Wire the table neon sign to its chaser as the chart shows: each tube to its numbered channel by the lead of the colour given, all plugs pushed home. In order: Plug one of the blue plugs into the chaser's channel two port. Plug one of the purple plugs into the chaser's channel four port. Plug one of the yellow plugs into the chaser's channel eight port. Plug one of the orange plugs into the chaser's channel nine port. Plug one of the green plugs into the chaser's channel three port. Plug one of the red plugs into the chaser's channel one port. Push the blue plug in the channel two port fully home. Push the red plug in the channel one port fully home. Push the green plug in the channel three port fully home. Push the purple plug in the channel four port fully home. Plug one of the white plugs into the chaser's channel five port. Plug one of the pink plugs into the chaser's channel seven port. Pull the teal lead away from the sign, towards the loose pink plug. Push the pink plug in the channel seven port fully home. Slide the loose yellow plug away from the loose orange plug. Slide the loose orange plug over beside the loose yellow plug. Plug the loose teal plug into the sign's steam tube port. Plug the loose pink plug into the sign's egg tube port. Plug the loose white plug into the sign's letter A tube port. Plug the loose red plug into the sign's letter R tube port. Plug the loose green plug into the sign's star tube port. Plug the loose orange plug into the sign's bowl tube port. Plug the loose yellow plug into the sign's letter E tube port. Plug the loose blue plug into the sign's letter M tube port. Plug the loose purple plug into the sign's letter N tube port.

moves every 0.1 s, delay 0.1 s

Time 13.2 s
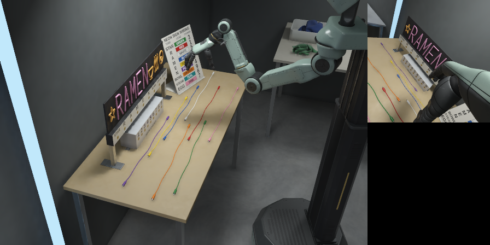C536 R525770750500600500400500500115t519487648i527625649m505626650r484626645e599780725

hold
Rm500498500
Ri497500500m500477498r500488501
Ri495500500m501448482r500451492
Ri493500499m502436455r502430465
Rm502453450r503440438
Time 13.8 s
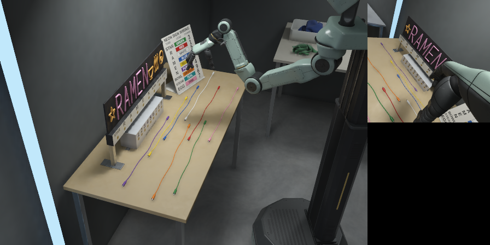C536 R525770750500600500400500500099t519487648i524624649m506586640r483592643e599780725

Rm502480464r504472445
hold
Rm500498492r500500491
Ri500501500m500500494
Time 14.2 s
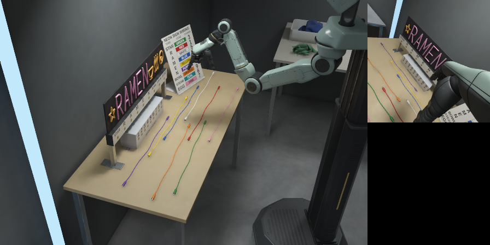C536 R525770750500600500400500500081t520487647i520621650m508553595r487548581e599780725

R501503499t500503501i500497500m500500496
R502508497498501500500t500507501i500494500
R504517495496502500500t500510501i500491500
R506527492495503501500t500511500i500490500
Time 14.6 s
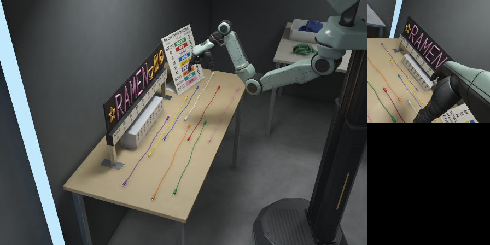C536 R525773749500600498400500501073t520492649i520616650m508553590r487548580e600782724

R508537490494504501500t500510500i500490500
R509542488493505501500t500510500i500489498
R510544487492505501500t500510500i500489492
R511545487492505501500t500510495i501490486
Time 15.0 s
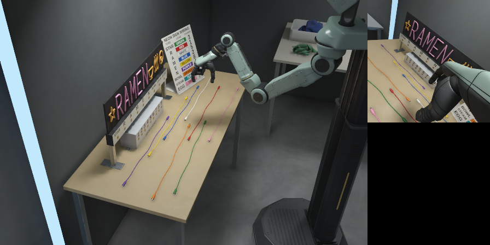C536 R529789743498599489400499507053t520505649i520601649m508553590r487548580e608793719

R511545487492505501500t501511488i502491483
R511545487492505502500t501510484i502492488
R510545487492505502500t501507487i501491495
R510545486492505502500t501507491i501490499
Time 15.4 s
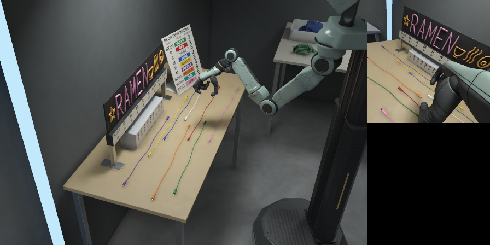C536 R533809737495597477401498515032t521519635i522588631m508553590r487548580e621806712

R510542487492505502500t501508495i501489500
R509538489493505502500t501510498i501495500
R507529492495504502500t500508499i500496500
R505519495497502501500t500506500i500498500
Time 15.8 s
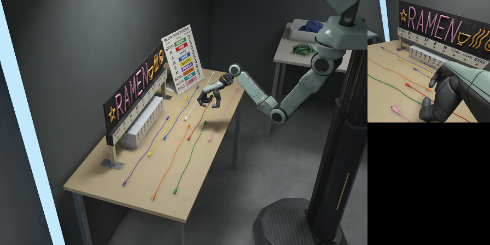C536 R537827731490594466403498523017t522529629i523578631m508553590r487548580e633815703

R502510497t500505500
Rt500498499i500497499m500500499r500500499
R500500500t500498500i500499500m500500501
Rt500501500m500500501
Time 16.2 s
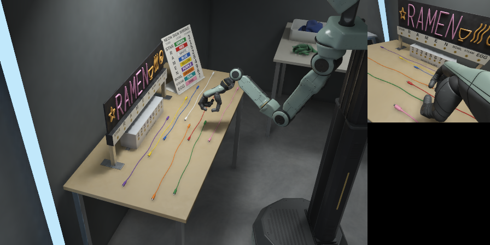C536 R538831730489593465403498524012t522533628i524575630m508552589r487548580e637817701

Rt500504500
Rt500501500m500500499 B500500505
Rt501502499i501497499m500500498r500500499 B500500517
Rt500502500i500501500m500500499r500500501 B500500531
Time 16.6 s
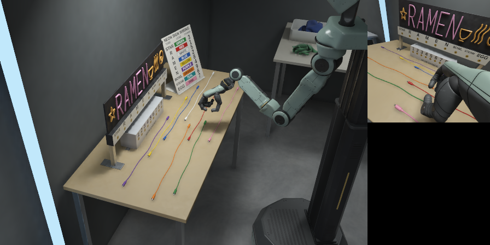C536 R538831729489593465403498523010t522535629i524576631m508552590r487548579e637817701

R499500498500500500500t500502500i500501500m500500501r500500501 B500500543
Rm500500501 B500500549
B500500548
B500500540
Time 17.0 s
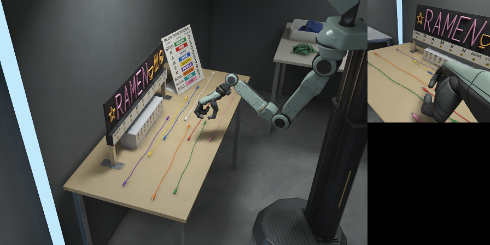C536 R532831708494593463400498510008t522537629i524576631m508552590r487548580e634817694

B500500528
B500500512
R501500502 B505500502
B514500499
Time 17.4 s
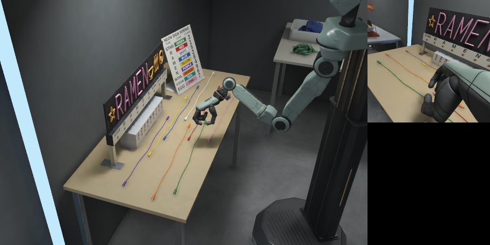C536 R530831697497593463400498503008t522537629i524576631m508552590r487548580e633817689

R498501500 B524500499
B533500499
B541500500
B548500500
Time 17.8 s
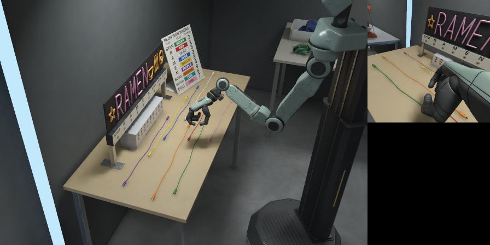C536 R519831695496593463400497503008t522537629i524576631m508552590r487548580e624817688

R500500500 B553500500
B557500500
B558500500
B558500500
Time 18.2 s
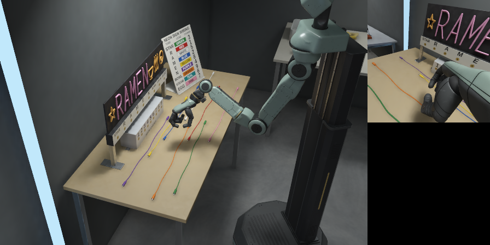C536 R495831690496593463400497503008t522537629i524576631m508552590r487548580e601817683

B555500500
B551500500
B545500500
B537500500
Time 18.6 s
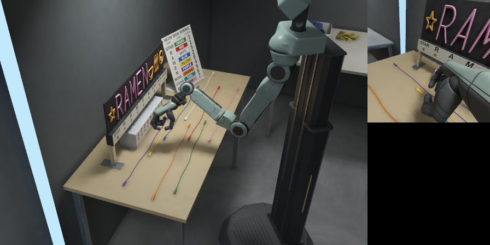C536 R472831685497593463400498503008t522537629i524576631m508552590r487548580e577817677

B528500500
B519500500
B509500500
B502500494
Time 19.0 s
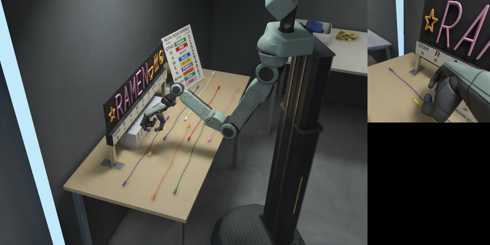C536 R461831682497593463400498503008t522537629i524576631m508552590r487548580e564817675

B499500482
B499500468
R500500502 B500500457
B500500449
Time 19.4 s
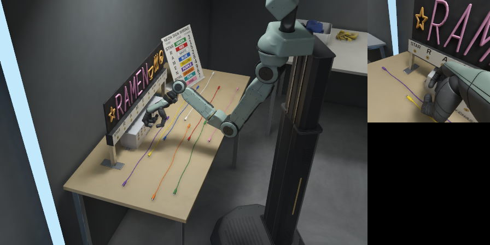C536 R463831693494593464401497510008t522537629i524576631m508552590r487548580e565817677

B500500446
B500500447
B500500452
R500500500500501500500 B500500461
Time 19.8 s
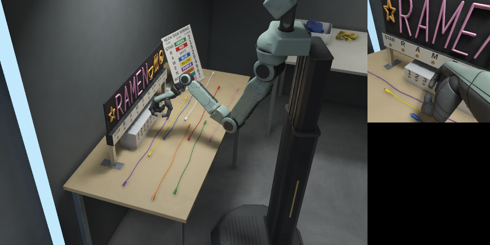C536 R470831719488593465403498526008t522537629i524576631m508552590r487548580e568817686

B500500474
R499500498500500500500 B500500488
hold
hold
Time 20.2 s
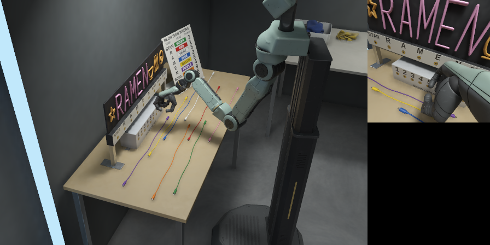C536 R474831728486593465406497533008t522537629i524576631m508552590r487548580e570817690

hold
hold
R501503499
R501508497499501501500
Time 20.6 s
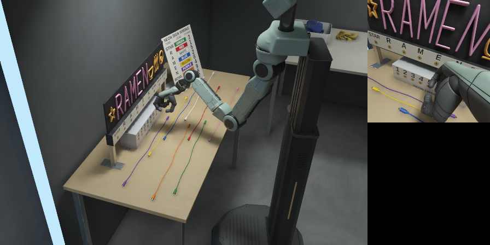C536 R474831728486593466406497533008t522537629i524576631m508552590r487548580e570817690

R502515494497502501500
R504521492496502501500
R505527490496502502500
R506531488495503503500
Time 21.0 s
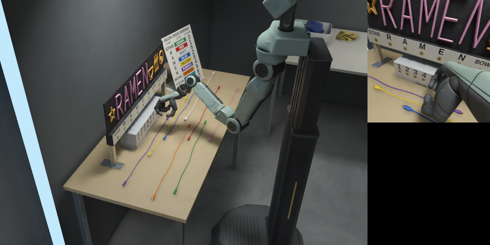C536 R475838725483591462406497535008t522537629i524576631m508552590r487548580e573819687

R505532488496503503500
R503530488497502502500
R501526489497502501500
R500521492
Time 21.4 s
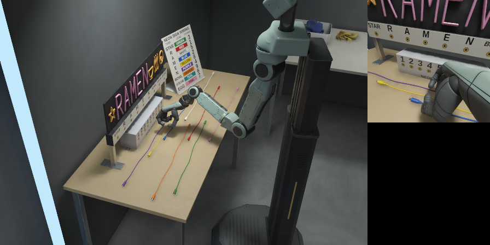C536 R477852719479588457408497538008t522537629i524576631m508552590r487548580e580821681

R499514494
R500508496500500501500
R500504498
hold
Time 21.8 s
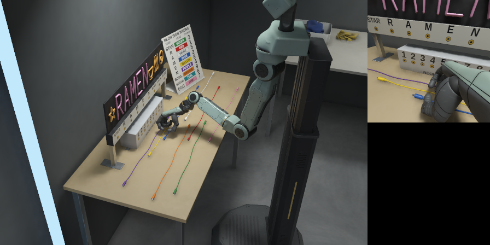C536 R476857717478587456408496539008t522537629i524576631m508552590r487548580e583822678

hold
hold
R499501498
R498504494
R497508491
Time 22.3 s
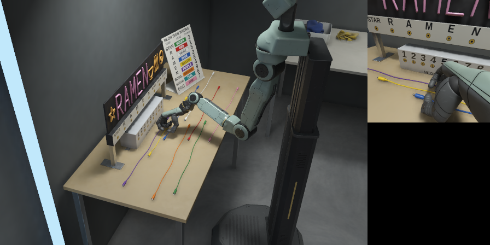C536 R476858716478587456408496539008t522537629i524576631m508552590r487548580e583822678

R496511489
R497512490500501499500
R498512492
R499511496
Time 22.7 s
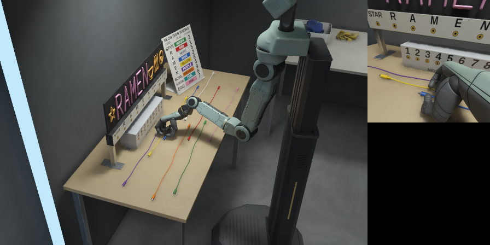C536 R475863712478587456408497540008t522537629i524576631m508552590r487548580e584823676

R500510499
R500507500
R501506500
hold
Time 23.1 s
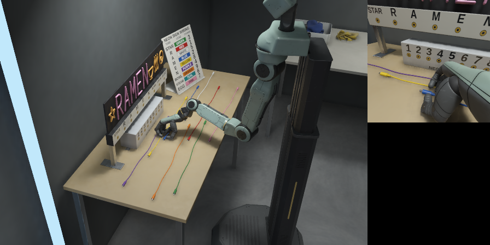C536 R474865712478587457408496540008t522537628i524576630m508552590r487548580e584823676

R501506500
Ri499500501
hold
Ri499501502
R501504500t499500501r500500499
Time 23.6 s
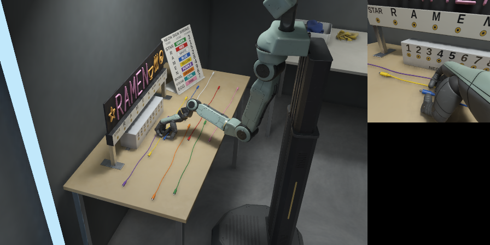C536 R474865712478587457408496540008t523537628i524575630m508552590r487548580e584823676

R501502500i499501502
R501501500
hold
Ri499501501r500500501
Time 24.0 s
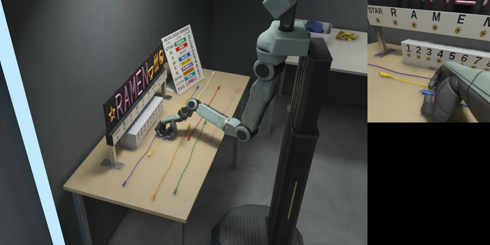C536 R474865711478587457408496540008t522537629i524576631m508552590r487548579e584823675

hold
Rt501501499i500498500
Rt501504500i501495500
Ri501494500
Rt500503500
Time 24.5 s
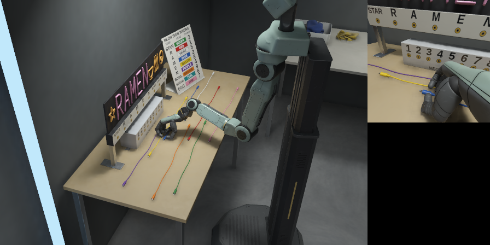C536 R474865712478587457408496540005t523539629i524573631m508552590r487548580e584823675

Rt499503500i500495500
Ri500495500
Rt500503500i501495500
Rt500499500i500499500
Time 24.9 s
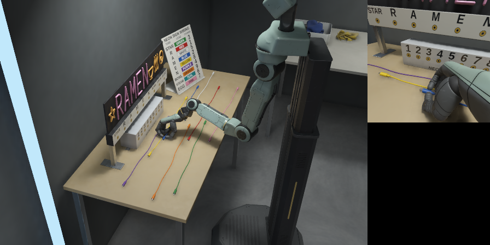C536 R474865712478587457408496540000t522542629i524568631m508552590r487548580e584823676

Rt501503498i501497498m500500499r500500499
Rt501506497i501494497m500500496r500500496
Rt501508496i501492496
Rm500500496r500500496
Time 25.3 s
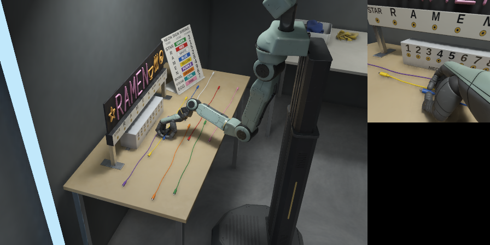C536 R474865712478587457408497540000t522543628i525567630m508552587r487548578e584823676

Rm500500496r500500497
Rm500500496r500500497
Rm500500496r500500497
Rm500500496r500501497
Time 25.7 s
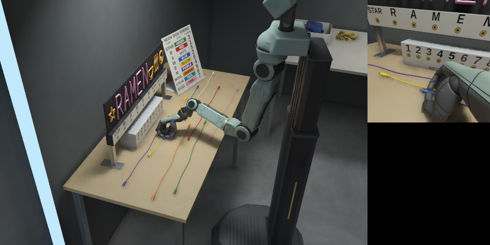C536 R474865712478587457408497540000t523543628i525567630m508552582r487548574e584823676

R501500500
R501497500m500500497r500501497
R500491500500501500500
R499487500500503500500t500505498i501495498m500501497r500501497
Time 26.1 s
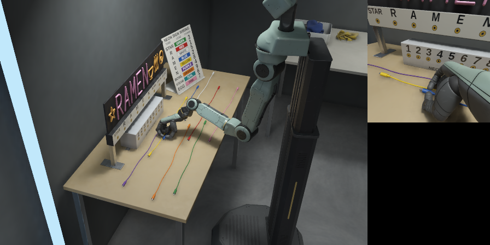C536 R474864712478587457408497540000t523543628i525567631m508553578r487550570e584823675

R499486499500507500500t500503499i501496499
R499486497500511500500m500501500r500501500
R499488496500515500500m500500502
R499490496500517500500t501505498i501496497m500500501
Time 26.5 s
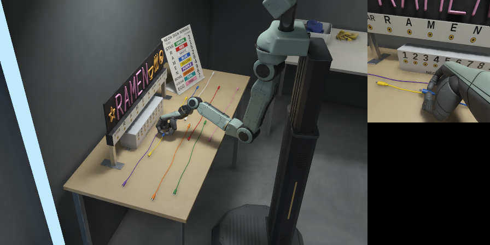C536 R474858711473587460415497552000t522542629i525567631m508554576r487551568e586823673

R499491496501518500500i501495497r499501499
R498492495501518499500t501506497i501494496m500501499
R497493493500517499500t501507497
R497494493500517500500i501493496m500500499
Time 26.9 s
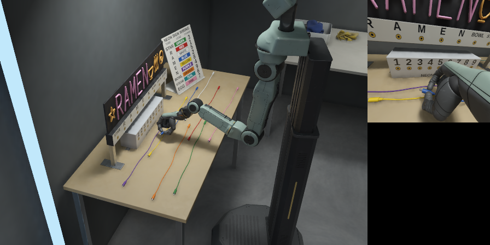C536 R473854710464588470432497573000t523543629i525567631m508554577r486552568e591824668

R496495493501517500500t501508496
R495496493500517500500
R495497492500517499500
R495496492500516499500
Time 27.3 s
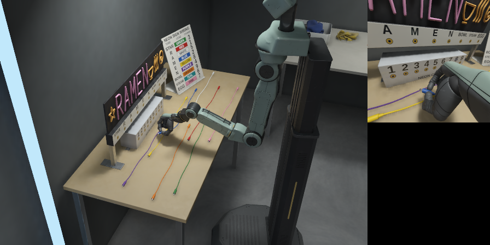C536 R471852707457588480454497589000t523543629i525567631m508554576r486552568e593824666

R495496492500516500500
R495497492500517500500
R494497492500517499500
R494497492500517499500
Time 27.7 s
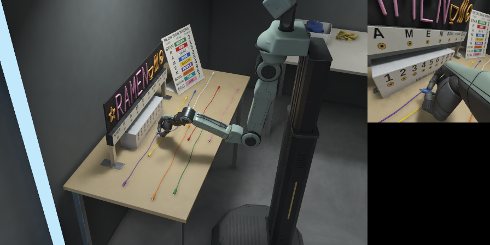C536 R469850704453588492478497597000t523543629i525567631m508554576r486552568e589824666

R494496492500517499500
R494496492500516499500
R494496492500516499500
R494496492500517499500
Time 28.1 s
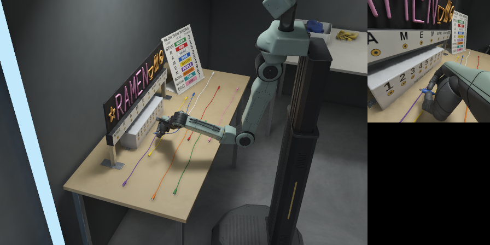C536 R466848701453588505504497600000t523543629i525567631m508554576r486552568e580823665

R494496492500517499500
R493497493499516499500
R491501495499514499500
R489505497500511499500
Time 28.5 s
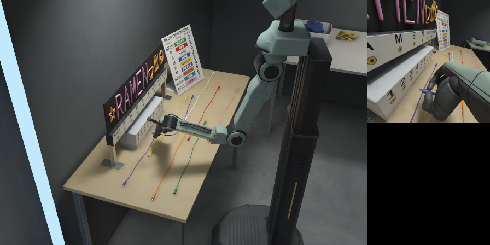C536 R463847698456589516529497596000t523543629i525567631m508554576r486552568e568820663

R488509501500507499500
R488512503499504499500t500505498i500495497
R491511503
R493507502500500500500i501495497
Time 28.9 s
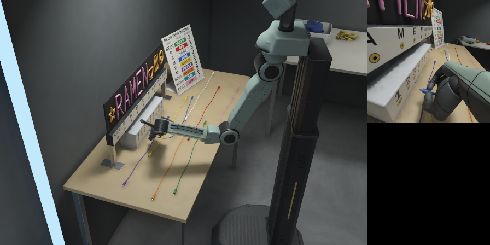C536 R458852699459589520538497592000t523543629i524567631m508554576r486552568e559816662

R497503502
Rt501503498i501497498m500500501
Rr501499501
Rm500500502
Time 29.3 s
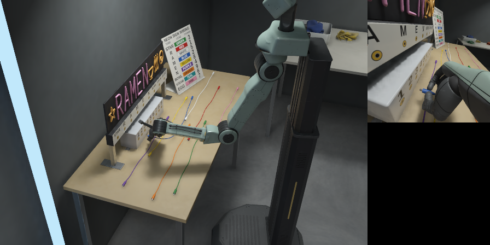C536 R457853699459589520538497592000t523543629i525567631m508554576r486552568e558816662

Rr500499502
hold
R498500500
R495500501
R492500503500500501500
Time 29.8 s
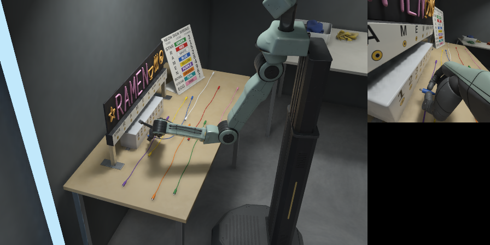C536 R457853699459589520538497592000t523542628i525567631m508554578r486550570e557816662

R489501505
R490501504501500501500
R491500503
R493499502
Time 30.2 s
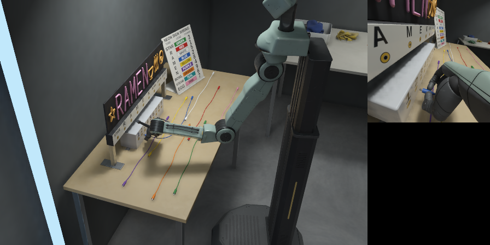C536 R453853701458589520538497592000t523542628i525567631m508554578r486550570e554814662

R495499501
R497501501
R498500501
hold
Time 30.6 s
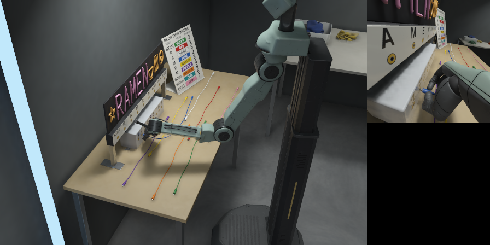C536 R450853702458588521538496592000t523542628i525567631m508554578r486550570e552813662

R499500501t500504499i500496498
hold
hold
hold
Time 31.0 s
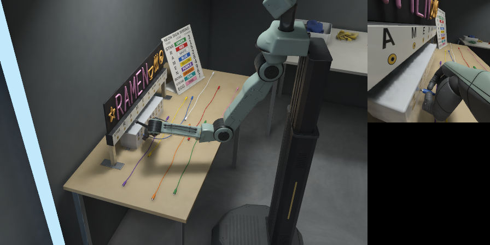C536 R450853702458588521538496592000t522542628i524568631m508554578r486550570e552813663

R499499500m500499501
Rt502507497i502493496
R498499500t502510495i502490494m500500499r500501499
R497499500t502512494i502488493
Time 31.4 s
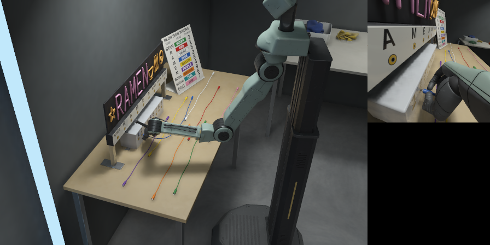C536 R450853702458588521538496592000t522543629i525568631m508553579r486550570e552813663

R495499501t502514493i502486492m500501498r500501498
R494499502t503516492i503484491
R493499502t504517491i504483489m500500499
R492500503t505518490i504481487m500500499
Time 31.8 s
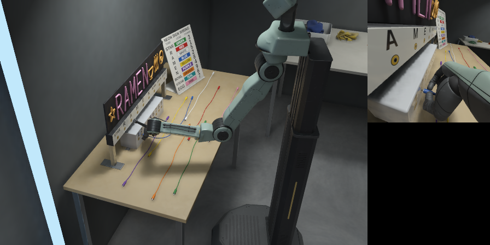C536 R449853702458588521538496592000t521544628i524568632m508554577r486552568e550812663

R491499503
R491499503
hold
hold
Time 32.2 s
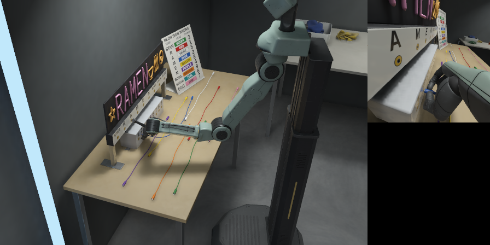C536 R447853702458588521538496592000t520544628i525568632m508554576r486552568e549811663

R498499501
R500499500
hold
R500499500
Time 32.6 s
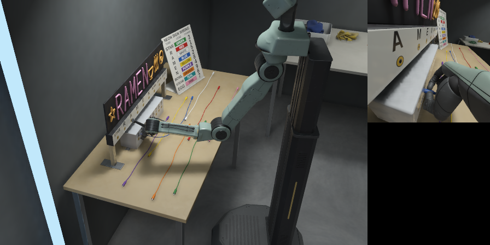C536 R447853702458588521538496592000t521544628i525568632m508554576r486552568e549811663

hold
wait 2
R499499499
R497499500
R496499501
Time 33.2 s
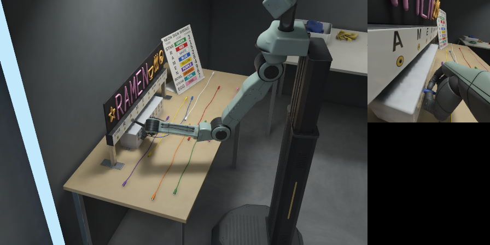C536 R447853702458588521538496592000t521544628i525568632m508554576r486552568e549811663

R494499501
R493499501t506518491
hold
hold
R493499502
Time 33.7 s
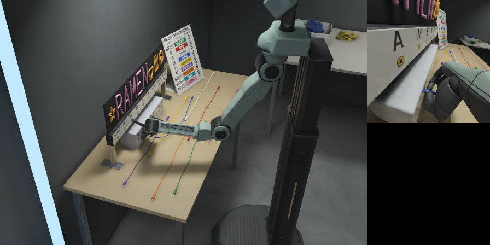C536 R447853702458588521538496592000t520544628i525568632m508554576r486552568e548811663

hold
Rt505518490
hold
R494500502t504514493i503485491
R497500501t502505498i501495497
R500500500t501500500i501500500
R501500500t501499500i501501500
